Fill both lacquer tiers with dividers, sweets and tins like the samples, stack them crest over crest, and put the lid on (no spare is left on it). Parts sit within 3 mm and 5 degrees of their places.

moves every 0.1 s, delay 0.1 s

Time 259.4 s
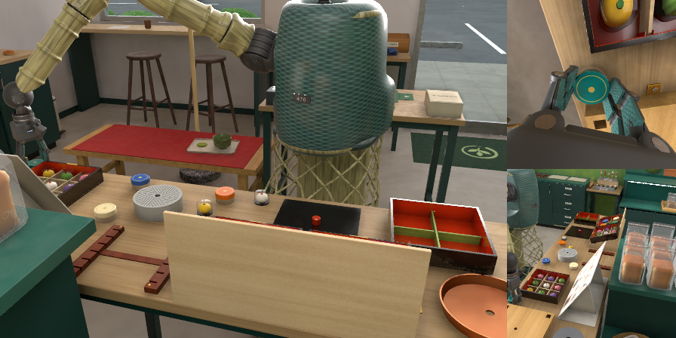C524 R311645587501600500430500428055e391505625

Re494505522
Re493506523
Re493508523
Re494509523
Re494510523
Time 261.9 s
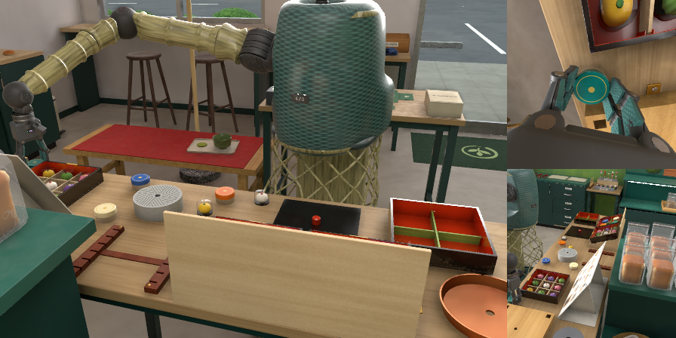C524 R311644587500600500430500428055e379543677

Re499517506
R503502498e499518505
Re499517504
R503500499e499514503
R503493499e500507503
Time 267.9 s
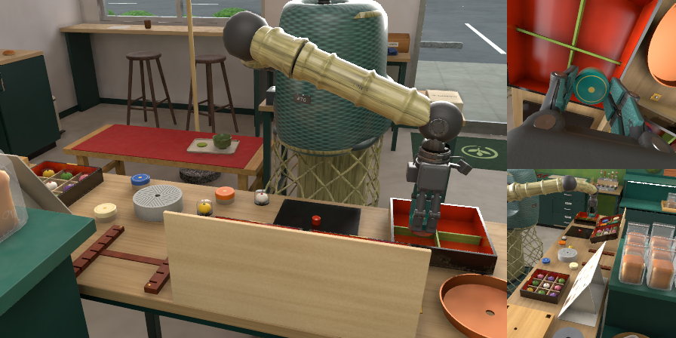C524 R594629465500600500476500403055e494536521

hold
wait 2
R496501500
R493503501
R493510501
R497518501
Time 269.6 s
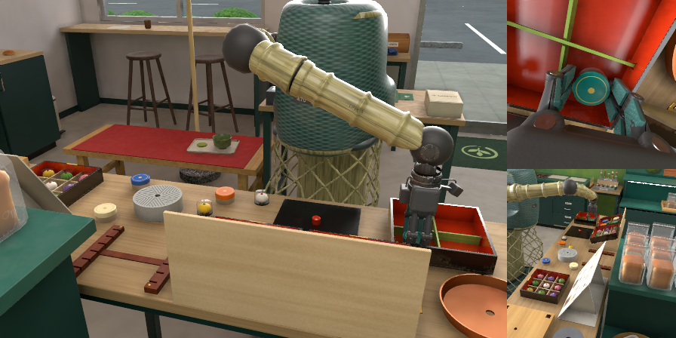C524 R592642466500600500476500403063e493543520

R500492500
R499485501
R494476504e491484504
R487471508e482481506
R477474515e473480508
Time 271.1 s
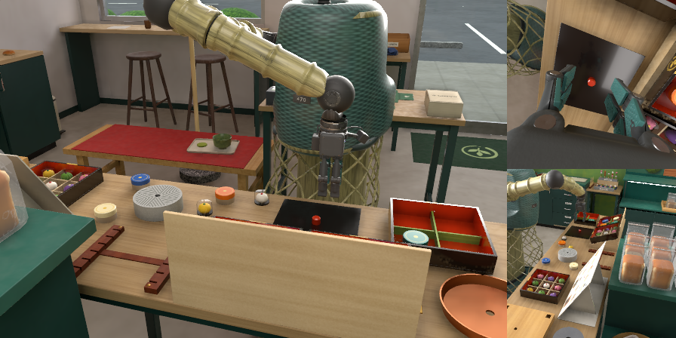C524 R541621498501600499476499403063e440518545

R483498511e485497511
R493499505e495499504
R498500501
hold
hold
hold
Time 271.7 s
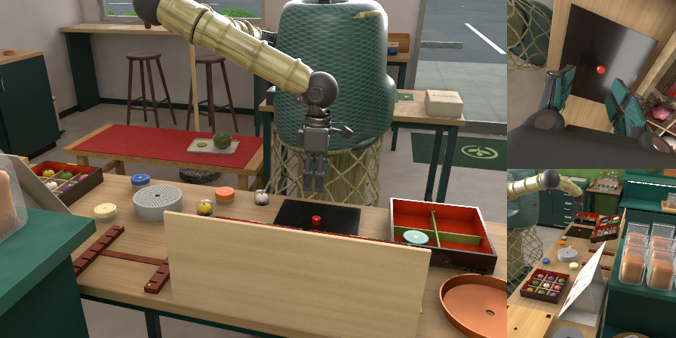C524 R537621501500600500476500403063e436517548

R501500500
hold
hold
hold
B500500504
B500500518
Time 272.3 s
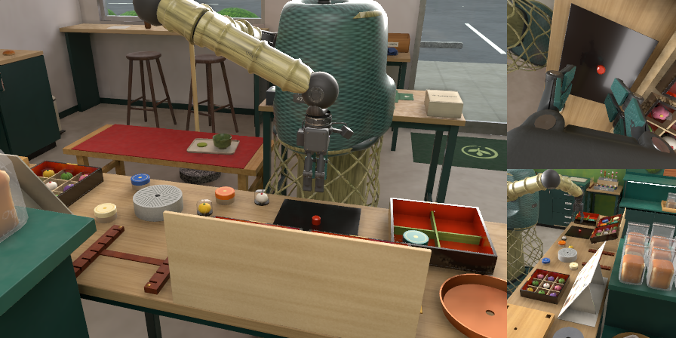C524 R537621501500600500476500403063e436517547

R501501499 B500500537
R503501499 B500500552
B500500558
B500500556
B500500546
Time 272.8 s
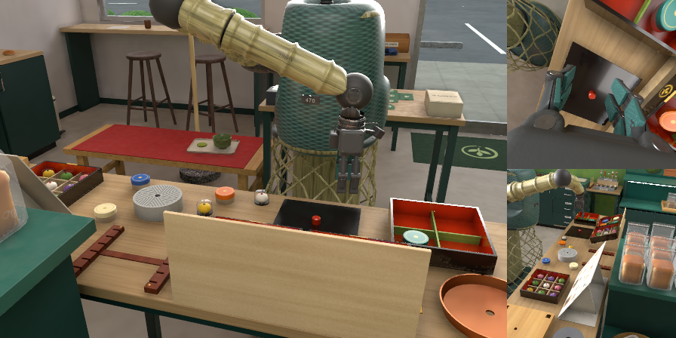C524 R559621499500600500492500400063e450517531

B500500529
hold
R498500500
hold
hold
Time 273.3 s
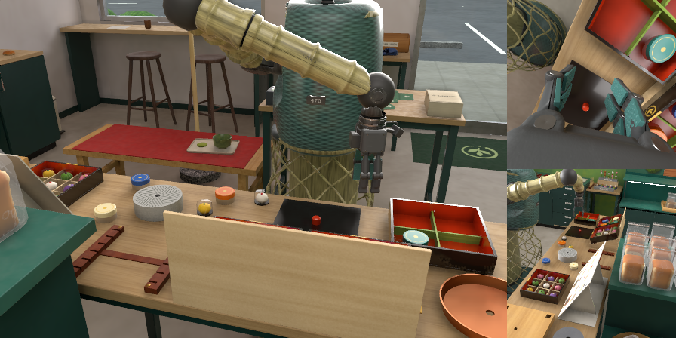C524 R568621499500600500499500400063e460517521

hold
hold
hold
R494501502
R487502505500500500513
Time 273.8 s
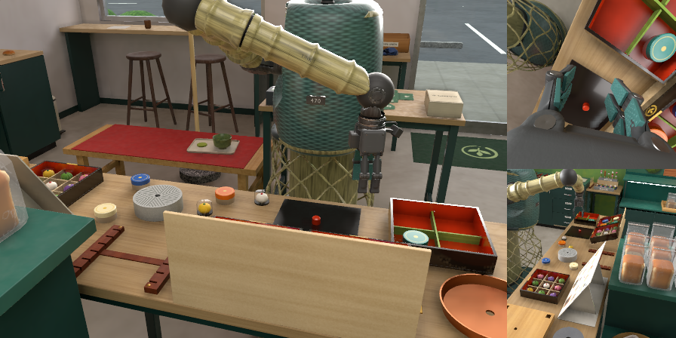C524 R568621499500600500499500400063e460517521

R474504510500501500500e476500510
R462505514e464500516
R449507518500501500500e454501523
R442509520500502500500e448501529
R439509522e445502534
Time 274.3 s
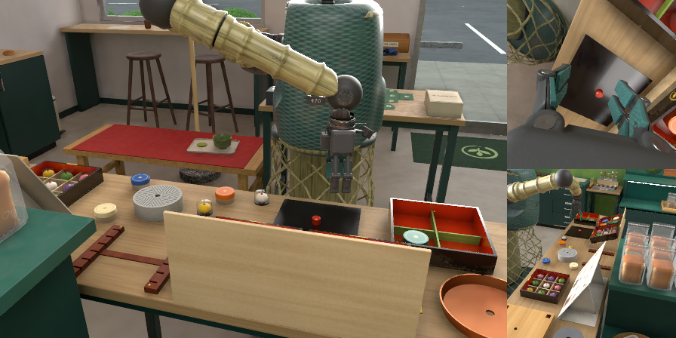C524 R549624506500600500497500400076e444517528

R438509522e445504538
R438509522501501501500e446505541
R438509522501502501500e448507545
R438509522e448508550
R438510522500501501500e450510554
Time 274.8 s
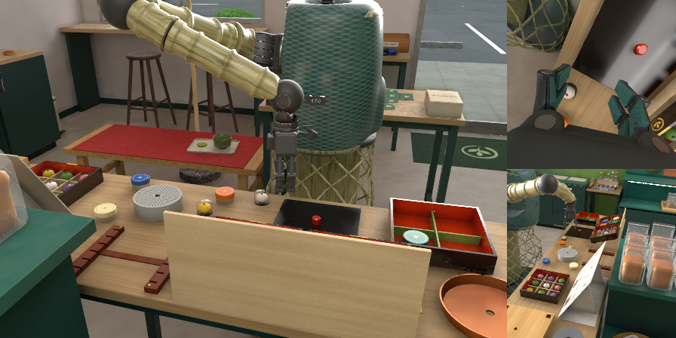C524 R515629518501600500494500400076e415520550

R438509522500502501500e453512558
R439509521e456514561
R444508520501501501500e463514559
R451507517501501501500e470514554
R466505511e481511538
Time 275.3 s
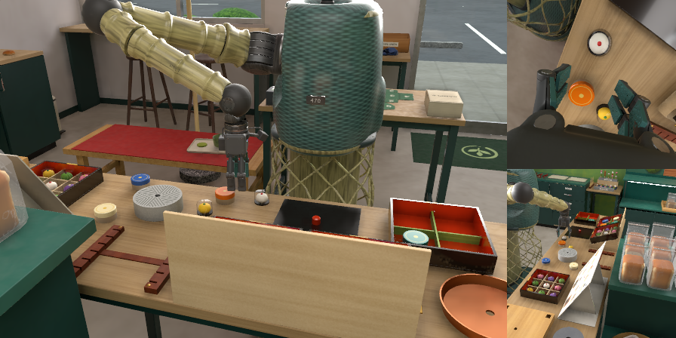C524 R484634529501600500492500400076e390527582

R480503506500501501500
R491501502
R497500500
R499500500
hold
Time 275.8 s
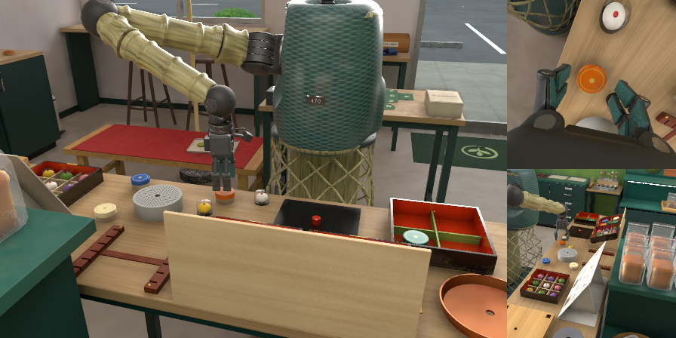C524 R476636532501600500491500400076e384531594

hold
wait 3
R500504500
R501510500
R501517499
R501519499
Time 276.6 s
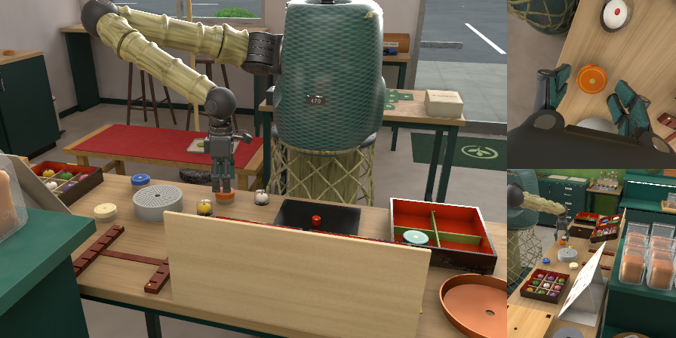C524 R475638532500600500491500400076e384532593

R502516499e501508491
R502510500500500500476e500506494
Re501503497
R500501500
hold
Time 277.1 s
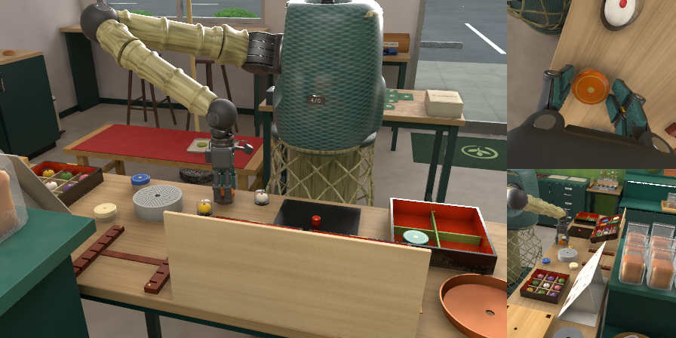C524 R476645531500600500491500400055e385535589

R500498500500500500495
R500492500
R501484500
R505475499e502490504
R512469496e505485498
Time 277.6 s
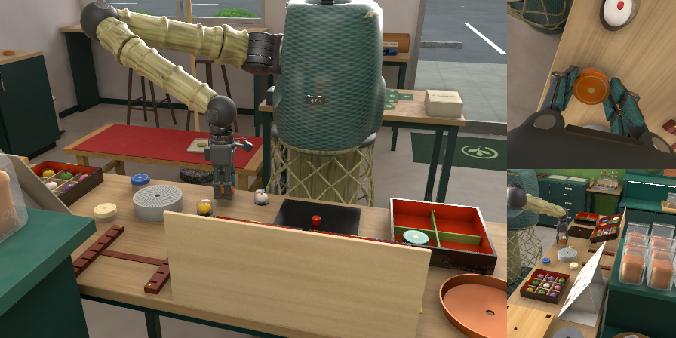C524 R476641531500600500491500400054e384533591

R523471492500501500500e513481483
R534479489501502500500e521480467
R545487484501502500500e529482452
R554493481500502500500e537485442
R559497481499502500500e543487439
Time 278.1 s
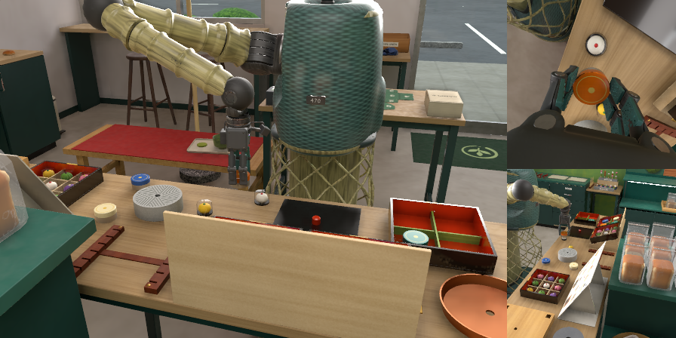C524 R493628525500600501489501401054e397522571

R561499481499503500500e546490441
R561498481500503499500e548493445
R560498480500502499500e549495450
R560498480500502499500e551496454
R560498481499502499500e552498458
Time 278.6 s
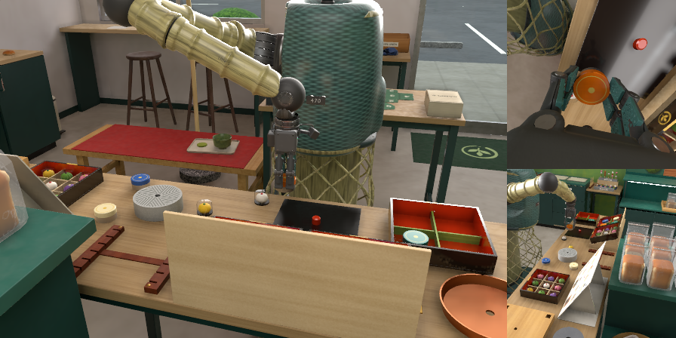C524 R522627516499600501484500401054e419518547

R560498481499502499500e553500461
R560499480499502499500e553501465
R561498480500503499500e554503468
R560498480e554503472
R560498480499502499500e554505475
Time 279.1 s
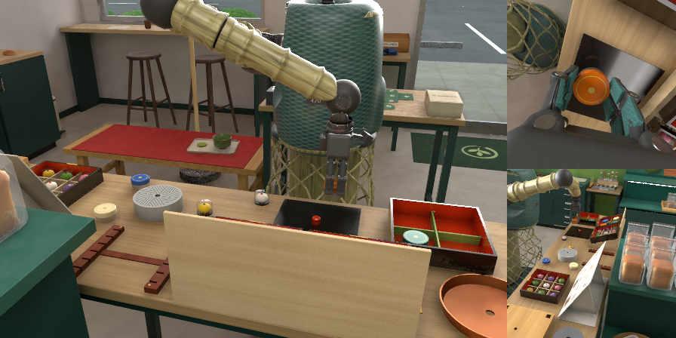C524 R554627506499600501480501402054e448517526

R560499480499503500500e554507477
R559498480499503500500e554508480
R557499480499502499500e552508484
R549503483499502499500e544510487
R538506487e536510490
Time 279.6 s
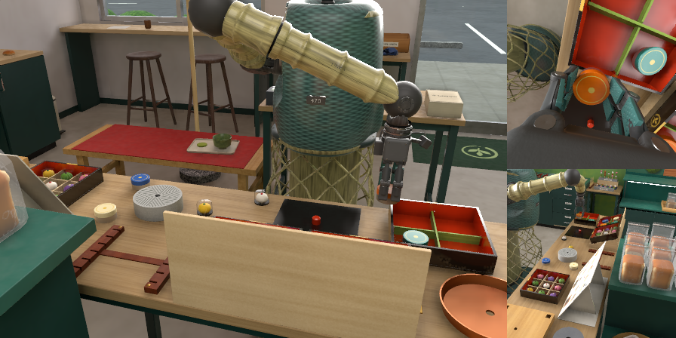C524 R586626496499600501476501403054e478521514

R524507491499501499500e523508494
R513506494e512506497
R505504497
hold
hold
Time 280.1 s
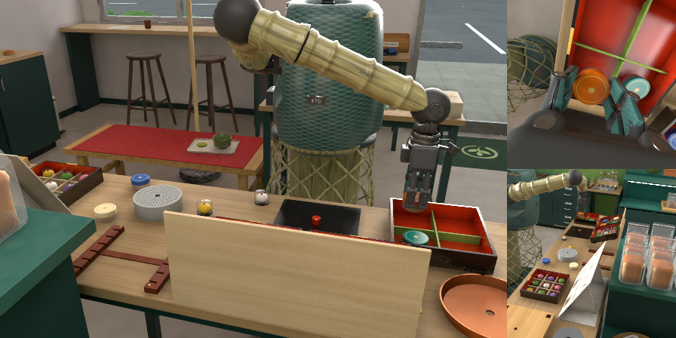C524 R599629491500600500474500403054e490525511

R500500500
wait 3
R500504500
R500510500
R501518500
R501522500e504514495
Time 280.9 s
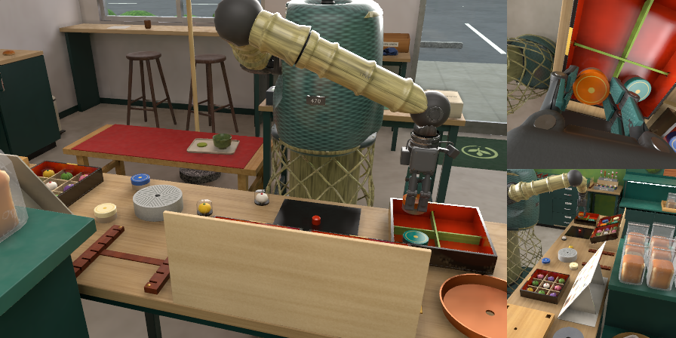C524 R599631491500600500474500403054e490525511

R500522501
R500519501
R500513501
R501507500
hold
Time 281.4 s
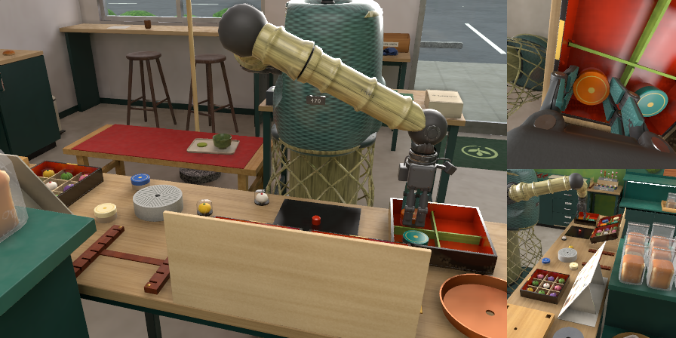C524 R599641491500600500474500403054e492531509

R500501500500501500510
R500501500500501500508
R500501500500500500500
hold
R499499500
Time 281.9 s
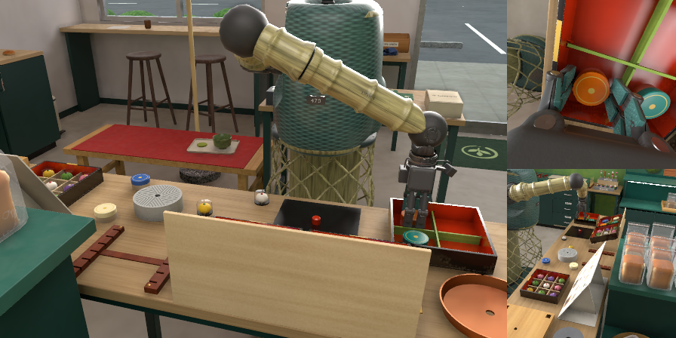C524 R599642491500600500474500403063e493531509

R499493500
R499485501e495494502
R493476502e489487505
R485472503e481484507
R472477504e471484509
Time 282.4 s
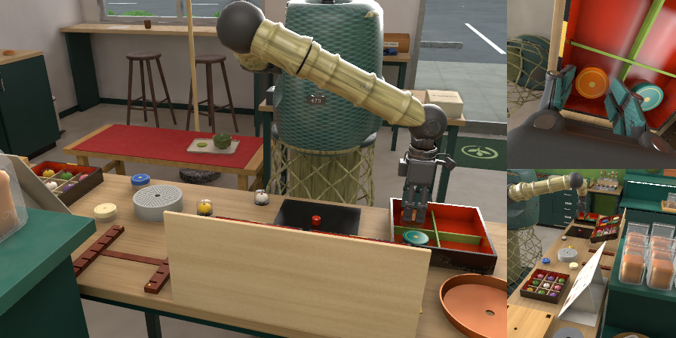C524 R598636492500600500474500403062e490528510

R460486507500500500513e462487511
R448494509e453491513
R440498510e446491517
R437500511e444493520
R437501512e445497522
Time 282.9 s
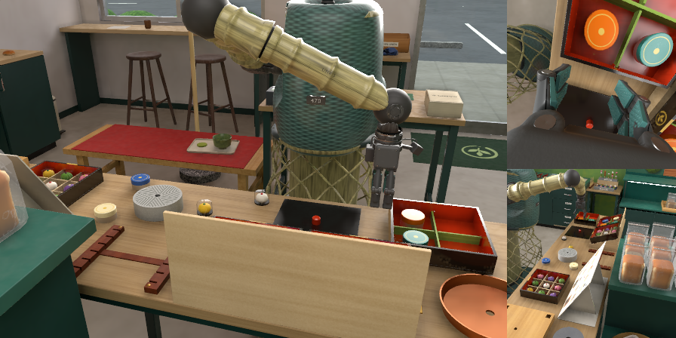C524 R575629495500600499474499403075e468521517

R437501511501500501500e444497525
R436501511e445497529
R436501511e446498532
R437501512e446499535
R437501512e447501538
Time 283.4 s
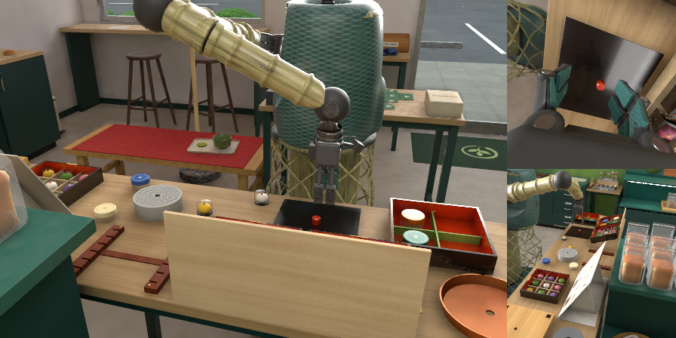C524 R541630501501600499474500403075e437519532

R437501512e449502542
R437501513e451503545
R437501514e453504548
R438501516e455506551
R440501520e456509555
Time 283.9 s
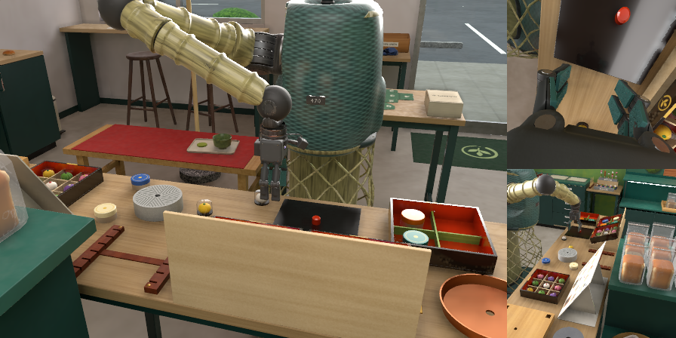C524 R507630508500600500474500403075e409521555

R441501523e459509559
R441501526e461512563
R442500527e464514566
R443501528e467518569
R442501529e472521572
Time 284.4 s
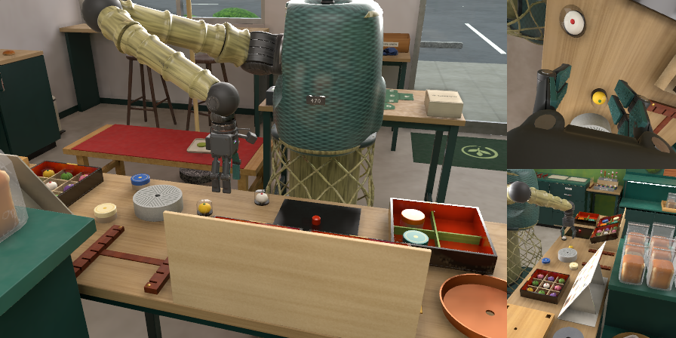C524 R475631521501600499474500403075e387527589

R442501529e476526574
R443500529e480531576
R443501529e486535575
R444501528501500501500e491539573
R444501527
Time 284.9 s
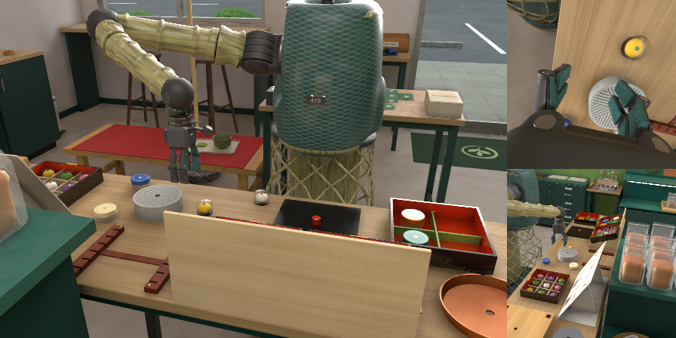C524 R445631537501600499474499403075e375543630

R444501527
R445502527
R452505524
R461508520
R473508513
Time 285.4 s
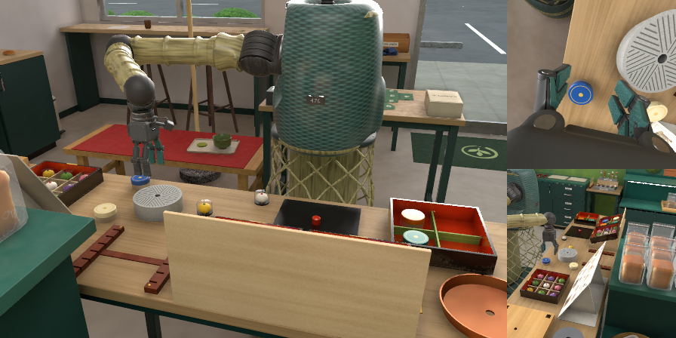C524 R416632551501600499474500403075e376568665

R484507507
R493504503
hold
R499500500
hold
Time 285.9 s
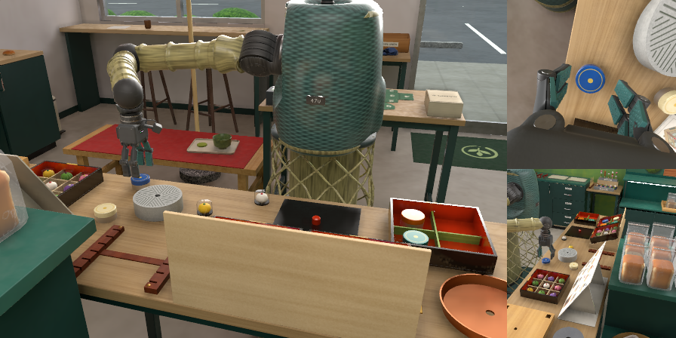C524 R408635555500600500474500403076e378576672

R500500500
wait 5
R501499499
hold
hold
hold
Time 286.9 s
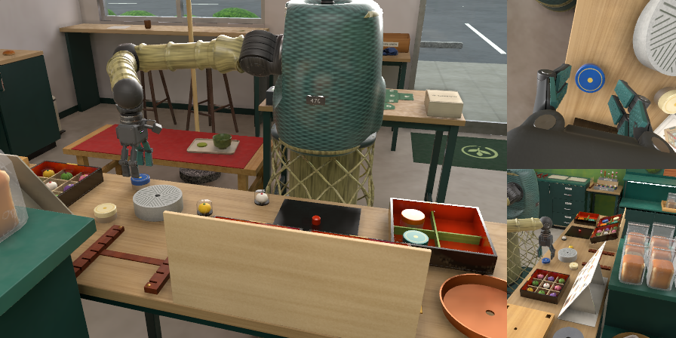C524 R408635555500600500474500403075e378575671

R501504500
R501510501
R501517501
R501519501
R501516500
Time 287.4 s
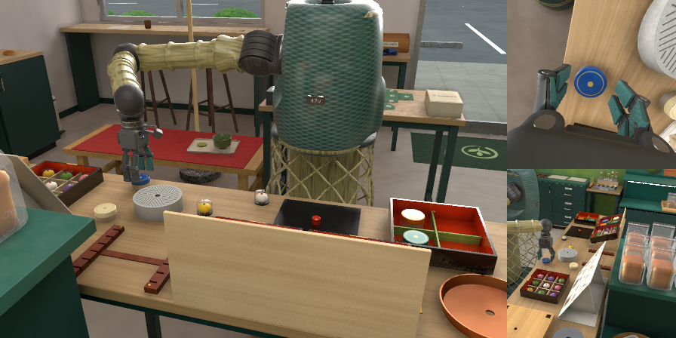C524 R408641555500600500474500403075e378575671

R501510500500500500476
R501504500
hold
hold
R501498500
R501492500500500500496
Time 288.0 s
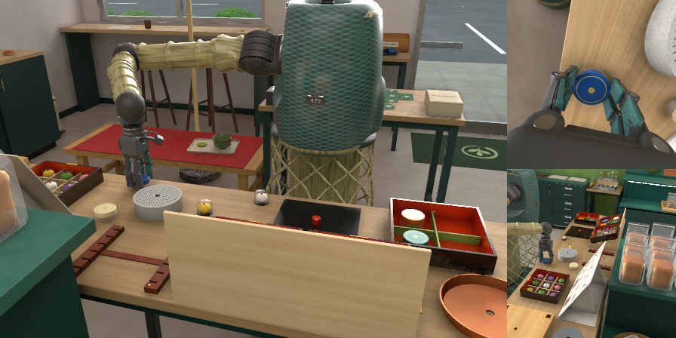C524 R408645555500600500474500403054e378575671

R502484500
R505474498
R511468496
R523471492
R535479488
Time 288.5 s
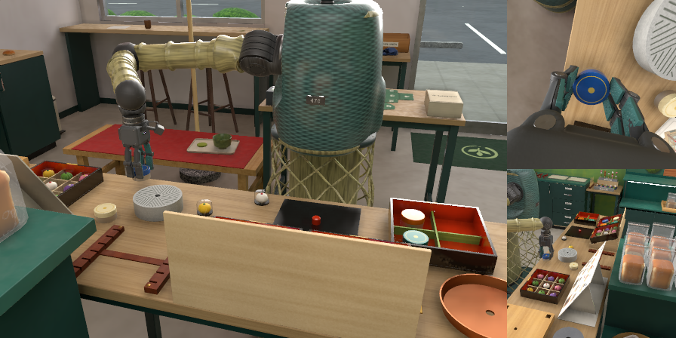C524 R411633554500600500474500403054e377572668

R547488484500500500500
R556494482
R560497481
R561498480e499453435
R561499480
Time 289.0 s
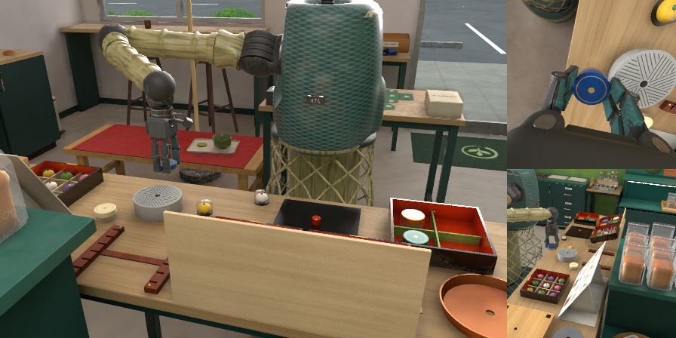C524 R435628546499600500474500403054e374552647

R562499480
R562499480
R562499480e521466425
R562498480e526473425
R562498480e531477426
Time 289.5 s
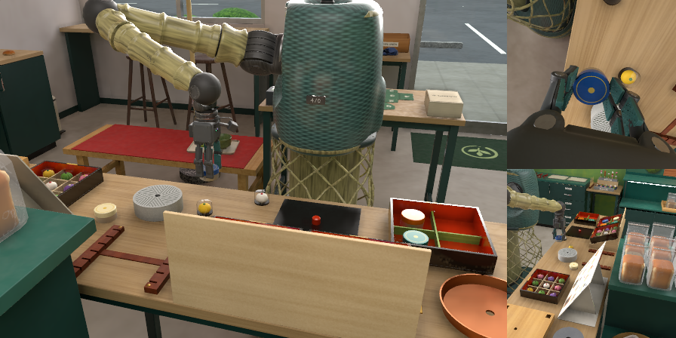C524 R468628535499600501474500403054e381529606

R562499479e536480428
R562499479e540484431
R562499479e543487435
R561499480e546489439
R561499480e548492443
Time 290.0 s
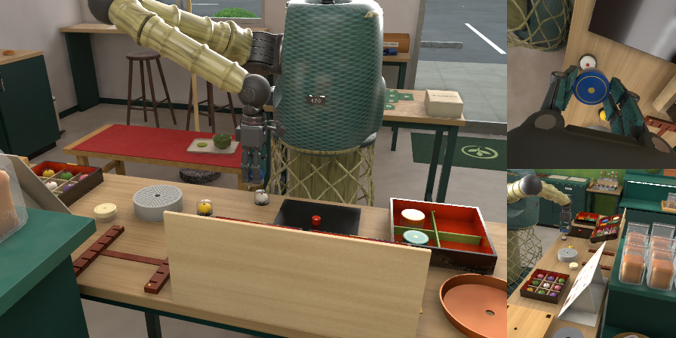C524 R501627525499600501474500403054e402518567

R562498479e550494447
R562499479e552497451
R562499479e553499455
R562499479e554501459
R562498479e554502463
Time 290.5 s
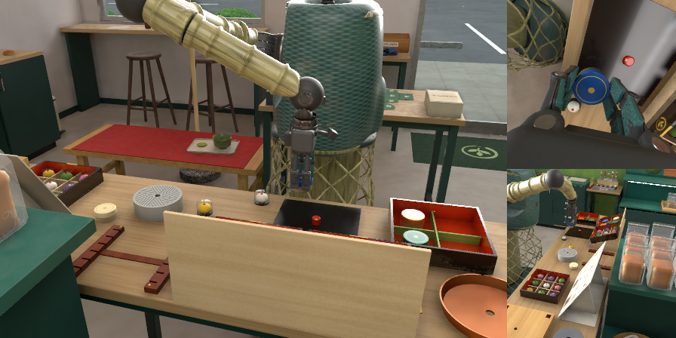C524 R533627514499600501474501403054e430515539

R561498479e554503467
R562499479e555505470
R562499479e555507473
R561498479e555506477
R561498479e556509479
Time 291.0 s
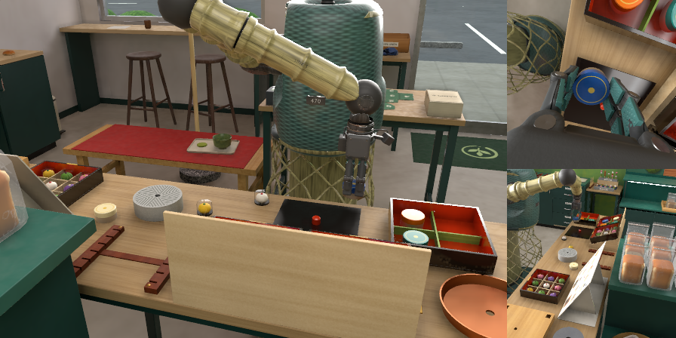C524 R569626502499600501474501403054e466517519

R562499479e555512481
R562499479e555512484
R561499478e556511488
R560499479e555513490
R558499480e553515492
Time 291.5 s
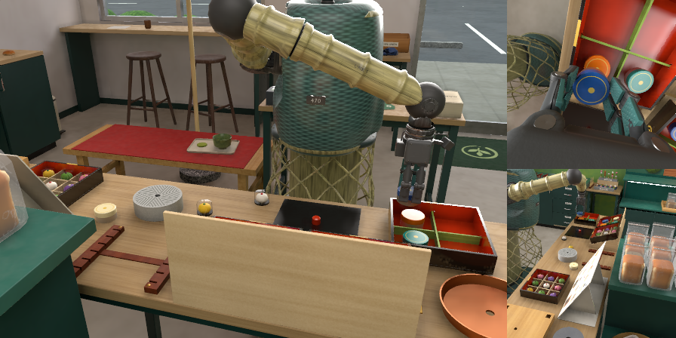C524 R599626493499600501474501403054e490522512

R551503482e547514495
R540507486e538514497
R526507490e525511498
R514505494e514506499
R506503496e506504499
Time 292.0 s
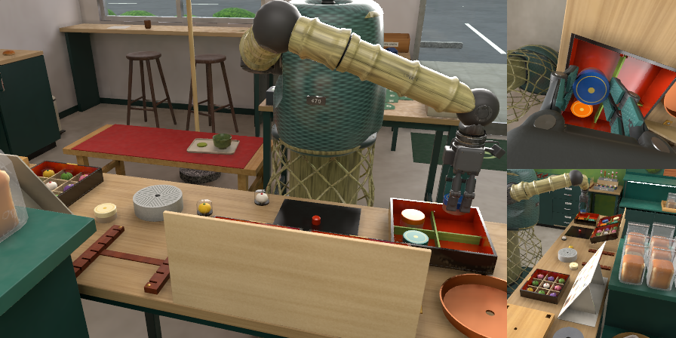C524 R623628485499600501474501403054e512530509

R502502498499500500500e502501500
Re500501500
R500500500
hold
hold
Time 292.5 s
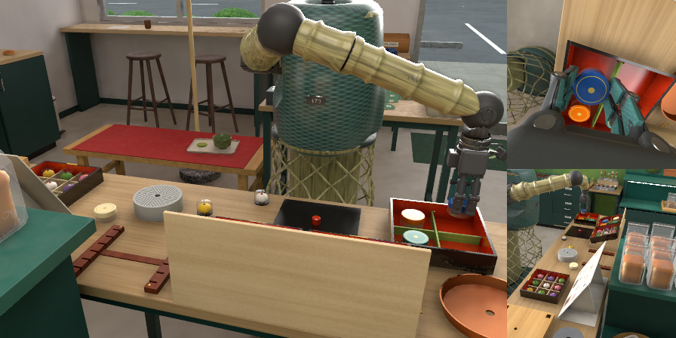C524 R624629484500600500474500403054e514531509

hold
hold
hold
R500500501
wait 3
R499504500
R499510500
R500518501
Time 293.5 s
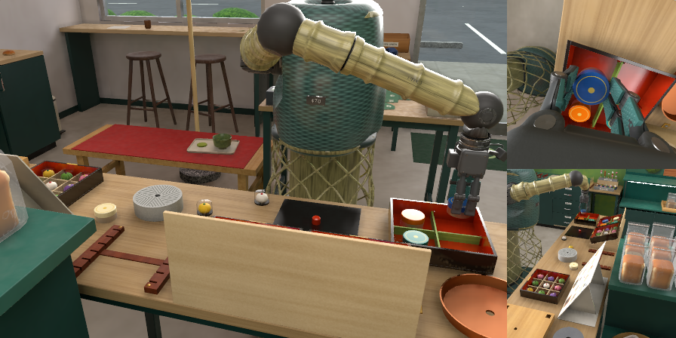C524 R624629484500600500474500403054e514531509

R501523501e503513497
R501522501
R500519500
R500513501
R500507501
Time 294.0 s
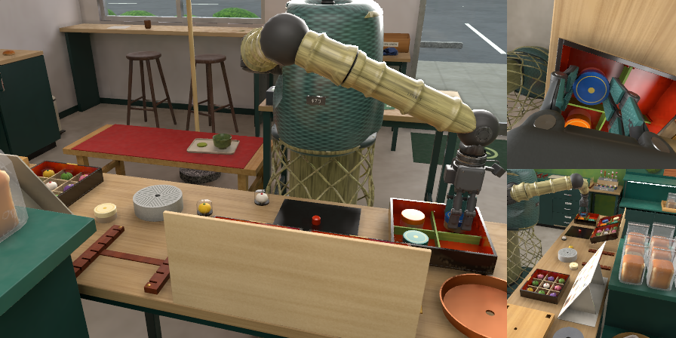C524 R624640484500600500474500403054e516536508

R500503500
R500502500500500500510
R500502500500500500508
hold
hold
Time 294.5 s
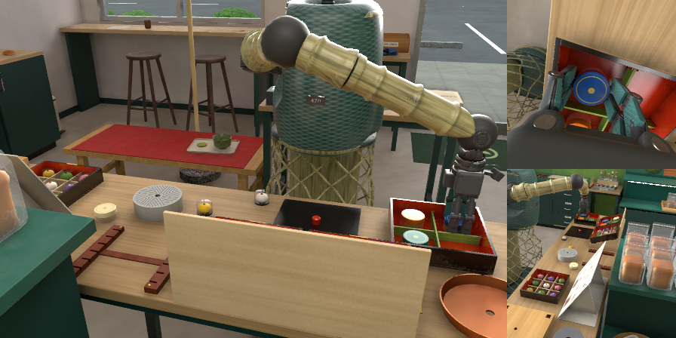C524 R624642485500600501474501403063e516537508

R499498501
R500492500
R499485500e495493501
R493477501e488487502
R484473502500499500500e481482503
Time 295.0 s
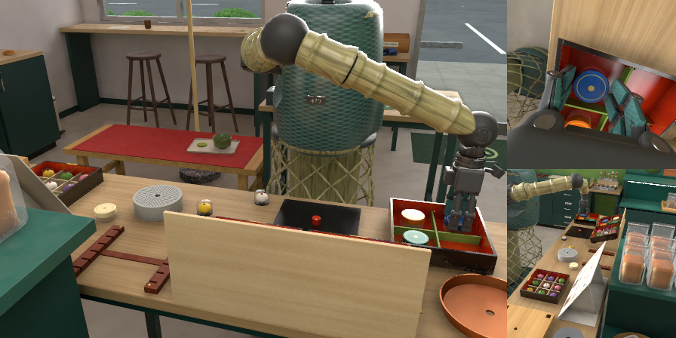C524 R624639485500600500474500403063e516536508

R471477503500497500500e470483503
R460485504500497500513e460486503
R448493505500497500500e451490503
R441498506500496500500e445489506
R437501506501495500500e442490509
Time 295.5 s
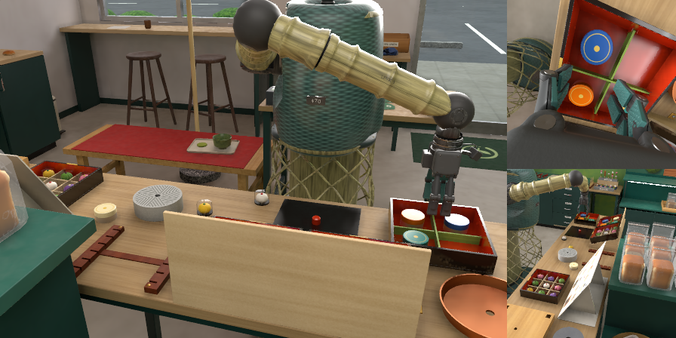C524 R607630486500600499478500402076e497527510

R436501506501496501500e442494511
R436501507501496501500e440494514
R436501507501496500500e442495517
R436501507501496500500e443496520
R436501507501496501500e444498522
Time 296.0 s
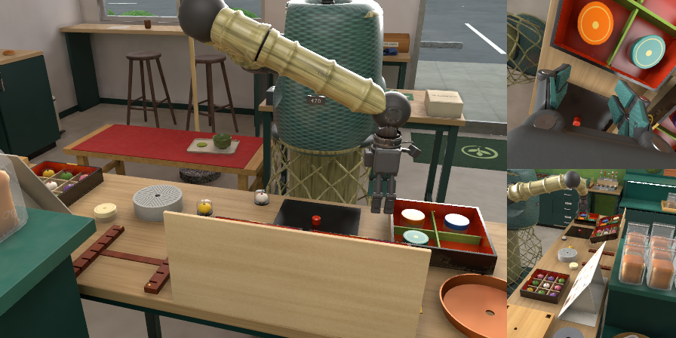C524 R573630490501600500486500401076e466523517

R436500506500496501500e445498525
R436500506500496501500e446499528
R436500507500496501500e447500531
R436501507501496501500e448501534
R437501506501496501500e450502536
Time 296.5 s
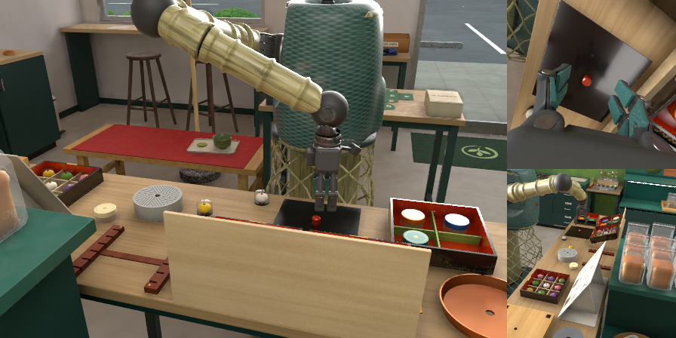C524 R538630494500600499494499400076e435522531

R437501506501496501500e451503539
R436500506500496501500e453504542
R436501507500496501500e456505544
R437501507500496500500e458507546
R437501506501496500500e462507546
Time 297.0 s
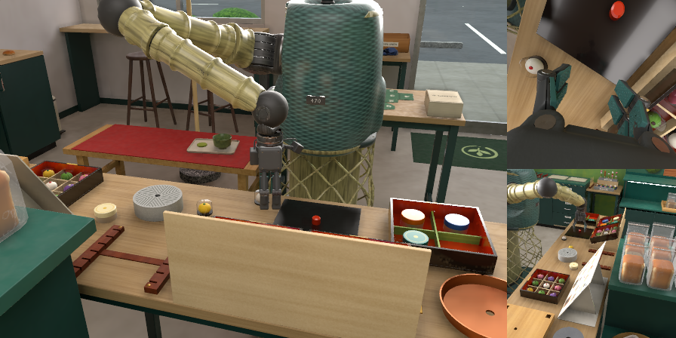C524 R504630497500600500501500400076e409525553

R437500506501496501500e464509547
R437500506500496501500e468510547
R437500506500496501500e471509548
R437501506500496501500e474511547
R437501506500496501500e477513546
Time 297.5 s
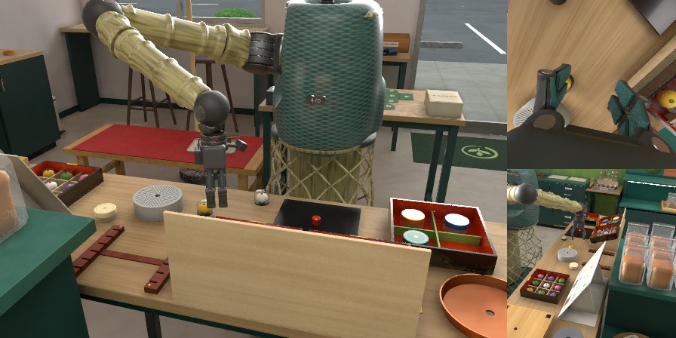C524 R470631501501600500509500400076e390530580

R437500506500497501500e479513546
R437500506500497501500e483514542
R437500506501496501500e486512539
R437500506500496501500e488513538
R437500506500496501500e490513535
